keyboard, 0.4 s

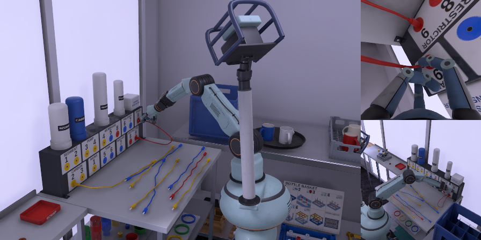R -213 748 2133, -61 69 39, -71 -69 12, 16, tips 0 28 101, 10 -3 138, -9 -3 139. Base. Camera 889, 1 33 94, 100 -2 0

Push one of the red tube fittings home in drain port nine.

> a20 r1 w7 x7 thumb 0 0 -1 index 4 0 2 middle -1 0 1
